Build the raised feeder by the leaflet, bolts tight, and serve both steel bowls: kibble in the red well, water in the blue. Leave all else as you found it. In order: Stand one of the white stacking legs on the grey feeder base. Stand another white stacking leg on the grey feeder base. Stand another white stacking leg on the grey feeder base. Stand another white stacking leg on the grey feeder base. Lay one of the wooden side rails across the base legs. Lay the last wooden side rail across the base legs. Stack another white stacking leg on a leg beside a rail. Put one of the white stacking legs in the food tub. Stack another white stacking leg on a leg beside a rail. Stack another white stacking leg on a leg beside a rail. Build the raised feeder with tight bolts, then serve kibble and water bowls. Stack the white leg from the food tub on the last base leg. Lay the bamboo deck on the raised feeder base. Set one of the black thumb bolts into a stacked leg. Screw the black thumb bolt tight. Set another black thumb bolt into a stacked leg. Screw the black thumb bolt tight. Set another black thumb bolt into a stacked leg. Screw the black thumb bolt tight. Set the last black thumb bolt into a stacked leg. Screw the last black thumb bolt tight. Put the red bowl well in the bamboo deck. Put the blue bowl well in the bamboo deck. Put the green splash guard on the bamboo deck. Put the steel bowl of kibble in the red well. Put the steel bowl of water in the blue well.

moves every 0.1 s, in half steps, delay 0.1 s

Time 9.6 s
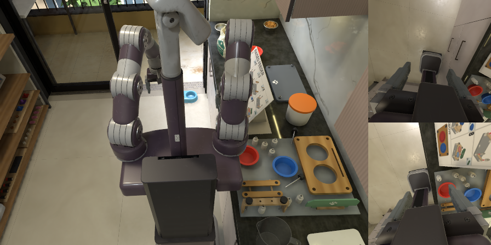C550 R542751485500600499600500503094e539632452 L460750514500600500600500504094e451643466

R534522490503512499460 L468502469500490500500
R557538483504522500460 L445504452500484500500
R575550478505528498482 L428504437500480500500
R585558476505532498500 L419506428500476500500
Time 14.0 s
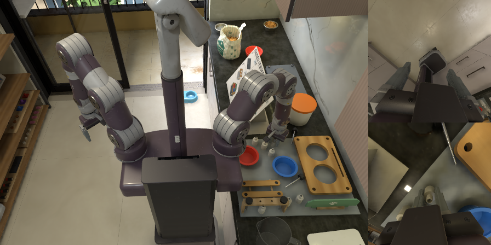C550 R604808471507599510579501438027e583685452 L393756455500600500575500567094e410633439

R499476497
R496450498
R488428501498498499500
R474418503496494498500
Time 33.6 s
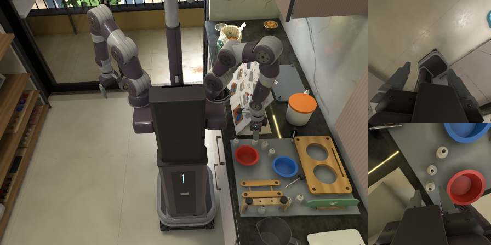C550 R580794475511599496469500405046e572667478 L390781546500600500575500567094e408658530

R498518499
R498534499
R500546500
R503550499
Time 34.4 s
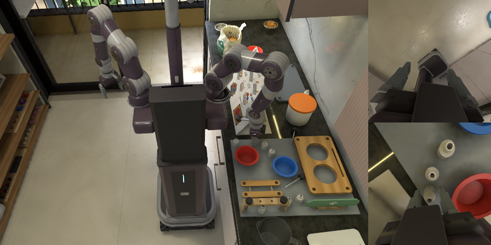C550 R581808474511599497469500405046e581681472 L390781545500600500575500567094e408658530

hold
R499498502500500500460
R499498502500500500460
R500498500500500500472
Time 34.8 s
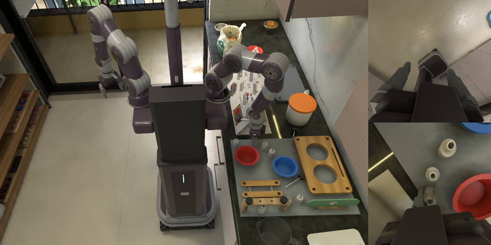C550 R581808475511599496469500405027e581682472 L390781546500600500575500567094e408658530

hold
hold
hold
R499476502
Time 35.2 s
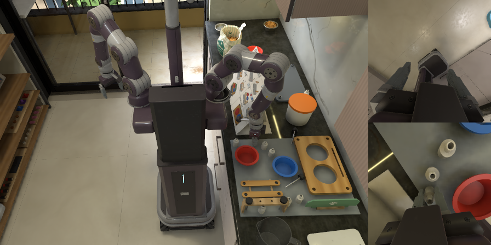C550 R581808475511599496469500405026e581682472 L390781545500600500575500567094e408658530

R500450500
R508428497499498502500
R519418493496496503500
R532424489496492503500
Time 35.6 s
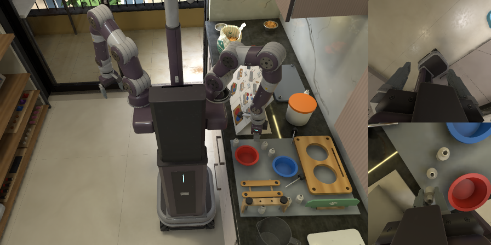C550 R582797474511599496469499405026e576672476 L390781545500600500575500567094e408658530

R544438483498490504500
R549446481498492504500
R544454483497494501500
R534468490500494500500
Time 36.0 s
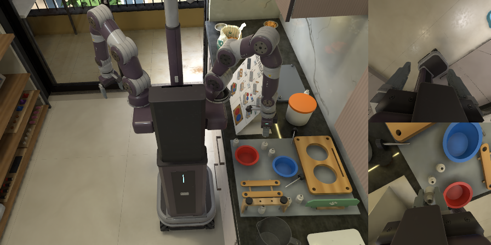C550 R591784471509599494475497403026e569660483 L390781546500600500575500567094e408658530

R526474492502494501500
R525474494500494500500
R528472493500494500500
R537468493501498498500
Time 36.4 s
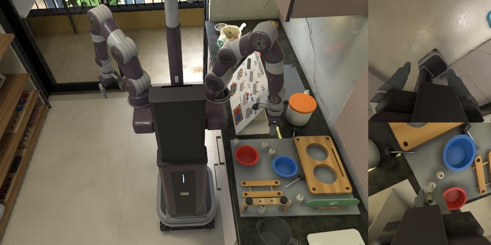C550 R597778469510599495479497402026e568657485 L390781545500600500575500567094e408658530

R562458492504504497500
R588450493504508497500
R603454503504512497500
R605466517504512497500
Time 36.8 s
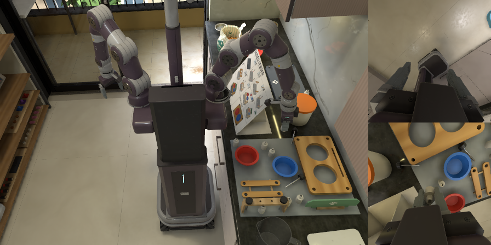C550 R612769468510599496476499403026e568656487 L390781545500600500575500567094e408658530

R602482537504502497500
R597496557501492498500
R588506571501486498500
R585512578501482498500
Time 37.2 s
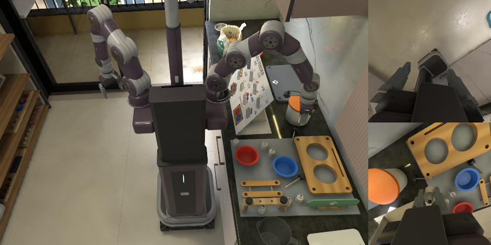C550 R633766477510599497476500403026e577660491 L391781545500600500575500567094e408658530

R582514579501482498500
R582514579502484496500
R582514579502484496500
R582514579501486498500
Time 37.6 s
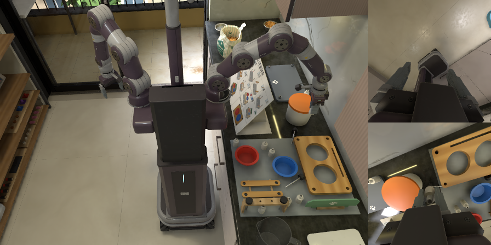C550 R650769493511599499488500401026e588667498 L391781546500600500575500567094e408658530

R582514579501488498500
R577516581501488498500
R564520588501486498500
R547528596502484496500
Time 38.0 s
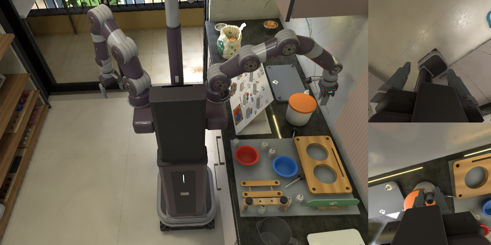C550 R666773510510599500497500400026e599679507 L391781546500600500575500567094e408658530

R522536602502482496500
R499540604501480498500
R484542603503478499500
R479542594503480499500
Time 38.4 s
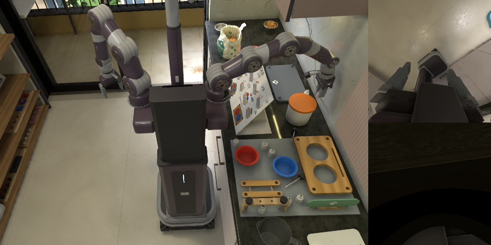C550 R670780532511599501510500401026e604690517 L391781546500600500575500567094e408658530

R483532572501484498500
R490520548500490500500
R493510523
R495502506503498499500
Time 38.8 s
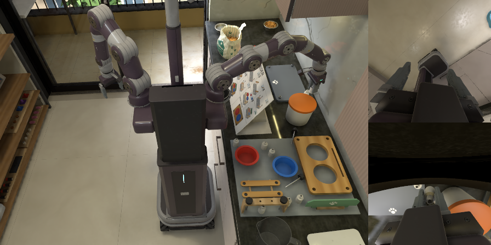C550 R667787546510599502520500402026e604694526 L391781546500600500575500567094e408658530

hold
R497496496
B501500500
B507500500
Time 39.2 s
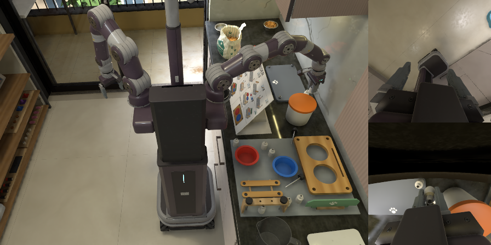C550 R667787546511599504521501402026e603694526 L391781546500600500575500567094e408658530

B518500500
B530500500
B541500500
B551500499
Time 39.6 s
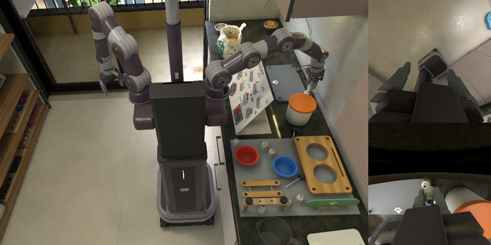C550 R667787554511599504521502402026e603694533 L390781554500600501574500567094e407658537

B558500499
B563500500
B566500500
B568500499
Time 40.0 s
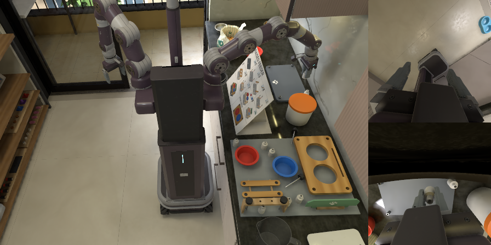C550 R666787579511599504520501402026e602694556 L390781580500600500575500567094e407658561

B567500499
B564500500
B559500500
R498496495500500500500 B552500500
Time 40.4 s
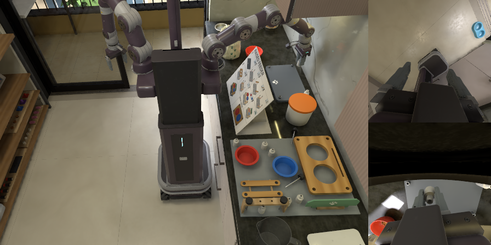C550 R665787607511599503520501402026e602694584 L389781608500600500575500566094e406658589

R498496495 B543500500
B532500500
B521500500
B510500500
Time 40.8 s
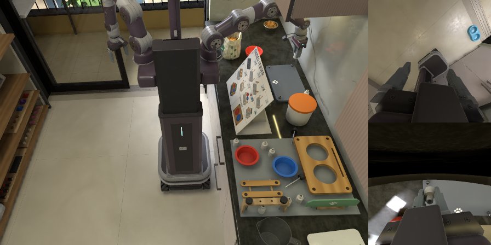C550 R665787624511599503520501402026e601694603 L388781625500600500575501566094e405658607

hold
hold
hold
hold
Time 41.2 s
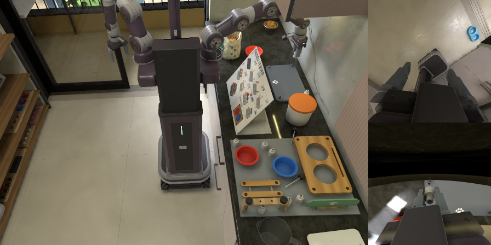C550 R665787624511599504520501402026e601694605 L388781625500600500575500566094e405658610

hold
hold
hold
hold
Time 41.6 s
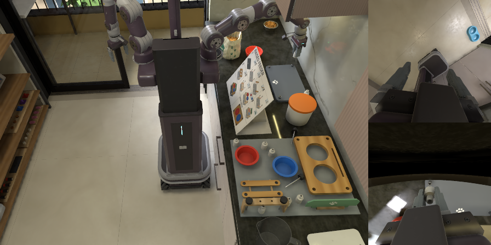C550 R665787625511599503520501402026e601694606 L388781626500600500575500566094e405658610

R498508499
R496518503
R496520503
R497516501
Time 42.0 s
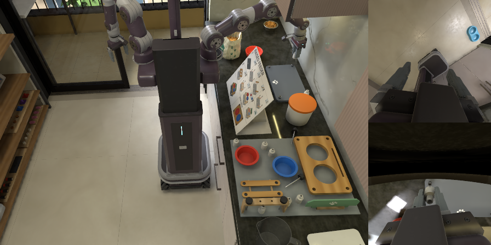C550 R665789625511599503520501402026e602696606 L388781626500600500575500566094e405658610

R498510499
hold
hold
R498496499
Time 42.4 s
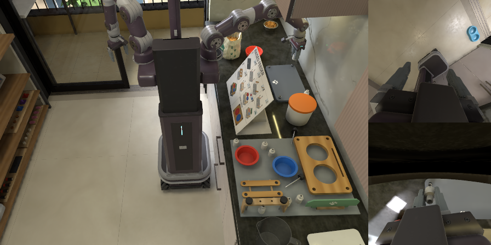C550 R665792625511599503520501402026e602697606 L388781626500600500575500566094e405658610

hold
hold
R498496499
R496494498
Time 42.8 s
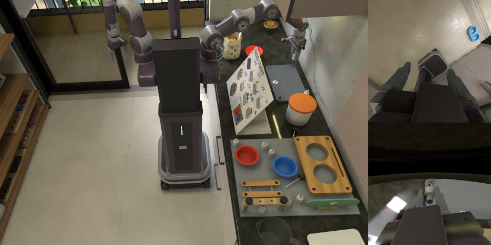C550 R665792625511599503520501402026e602697606 L388781626500600500575500566094e405658610

hold
hold
hold
R500516500
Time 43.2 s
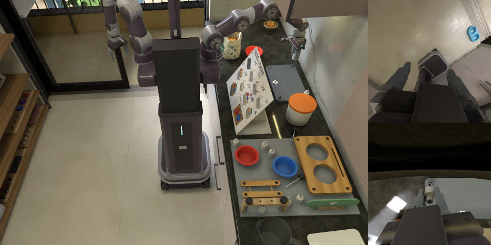C550 R664791625511599503520501402026e602697606 L388781626500600500575500566094e405658610

R500534500
R500544500498500499500
R500542500
R498534499
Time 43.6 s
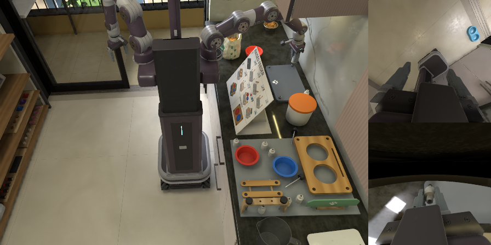C550 R665799626510599502520500402026e603702607 L388781626500600500575500566094e405658610

R498522499
R498516499
R498516499
R498518499
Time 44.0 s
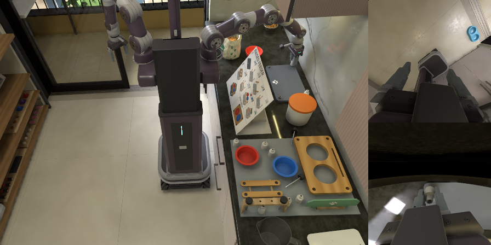C550 R665804626511599502520500402026e604706607 L388781626500600500575500566094e405658610

R498518499
hold
hold
R498500499
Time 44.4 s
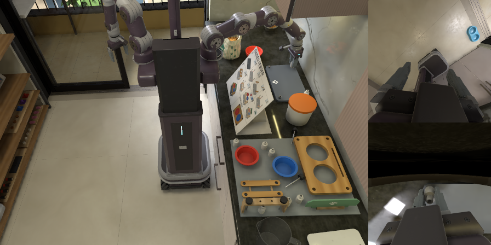C550 R665807626511599502520500402026e605709607 L388781626500600500575500566094e405658610

hold
R498500499500500500520
hold
R496486500
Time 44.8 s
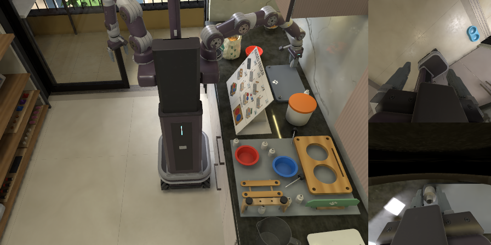C550 R665807626511599502520500402046e605709607 L388781626500600500575500566094e405658610

R494462499
R488438503500498500500
R481422508500496500500
R467430528500490500500
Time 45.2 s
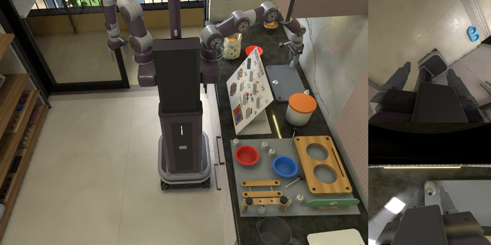C550 R663798626511599503521500402046e603703607 L388781626499600500575500566094e405658610

R449456556499480502500
R438480579499472502500
R431488589499468502500
R428490592501466503500
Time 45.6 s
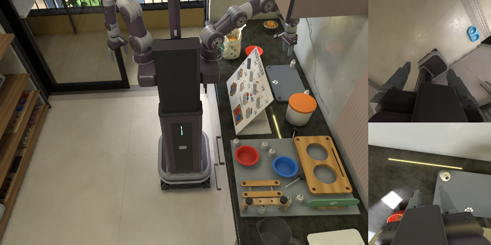C550 R653790639511599504536500407046e597691613 L388781626499600500575500566094e405658610

R426490591501466503500
R423494583499466502500
R414498570498468504500
R403502551500470504500
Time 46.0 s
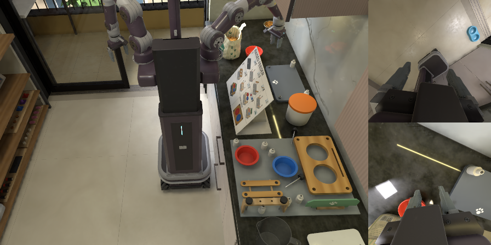C550 R637789656509599505557499418046e589687622 L388781626499600500575500566094e405658610

R393506529500472504500
R389500501499480502500
R394488472499490502500
R408470446500502504500
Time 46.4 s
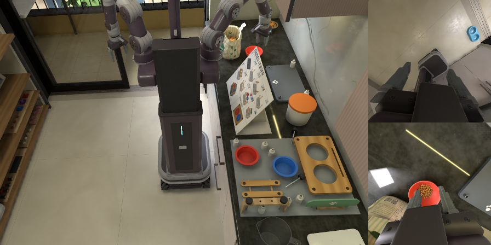C550 R615790660507600506570499429046e580680627 L388781626499600500575500566094e405658610

R428456424500514504500
R444448412499524502500
R453446407499530502500
R468448403499528502500
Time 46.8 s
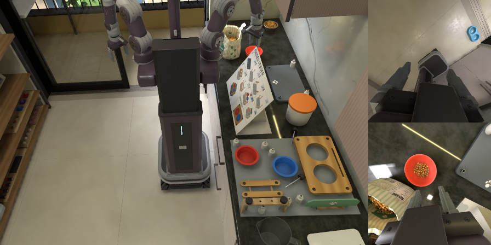C550 R601781644507600505562500421046e570666619 L388781626500600500575500566094e405658610

R487452397498524504500
R509458392496522503500
R529466392497520501500
R540470393497518501500
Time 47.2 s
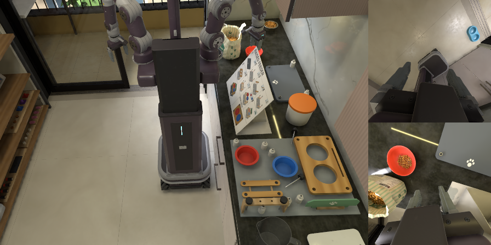C550 R600771623506600504547501412046e563656604 L388781626500600500575500566094e405658610

R542470394497520501500
R535472408497518501500
R526480431497512501500
R516488457497508501500
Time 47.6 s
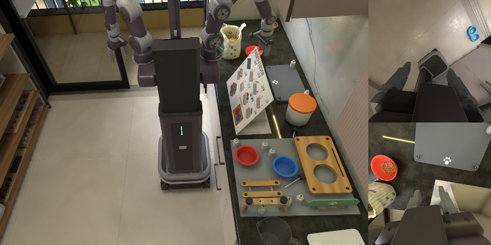C550 R608765604506600504536502407046e563653593 L388781626500600500575500566094e405658610

hold
R503498495
hold
R500498500498500499500
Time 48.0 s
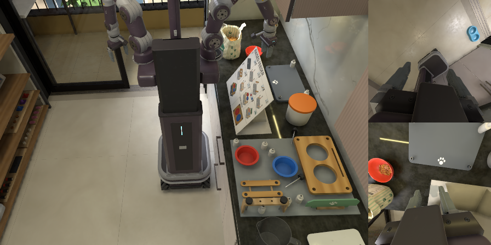C550 R610764600506600503534501406046e563653590 L388781626500600500575500566094e405658610

hold
hold
hold
hold
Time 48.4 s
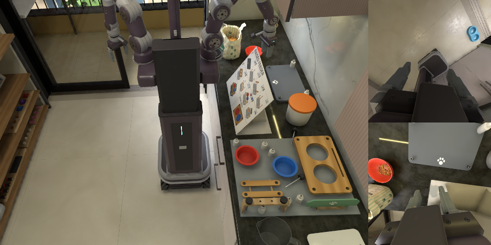C550 R610764600506600502534500406046e563653591 L388781626500600500575500566094e405658610

hold
R501502498
hold
R500500500
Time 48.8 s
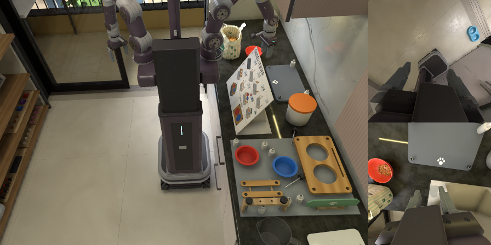C550 R610765600506600502534500406046e563653591 L388781626500600500575500566094e405658610

hold
hold
hold
B496500500
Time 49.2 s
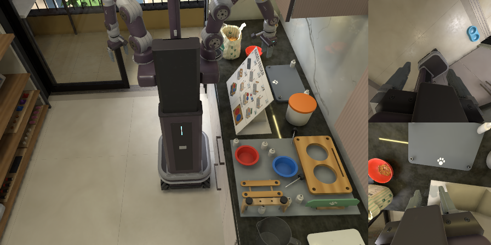C550 R610765600506600502534500406046e563653591 L388781626500600500575500566094e405658610

B489500500
B481500500
B473500500
B464500500
